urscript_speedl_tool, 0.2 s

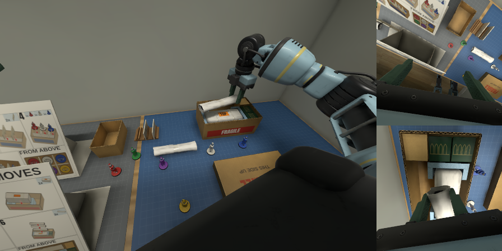R 215 330 498, -1 100 0, 40 0 -91, 41. L -379 77 191, 0 100 0, 90 0 44, 110. Base. Head -26 46. Camera 504, 0 72 70, 100 0 0

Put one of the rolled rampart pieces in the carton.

speedl(in_tool([0.000, 0.000, 0.000, 0.00, 0.00, 0.00]), a=5) # right
rq_move(183) # right
speedl(in_tool([0.000, 0.000, 0.000, 0.00, 0.00, 0.00]), a=5) # left
rq_move(0) # left
set_base([0.051, 0.105, -0.21])
set_head([0.00, 0.00])
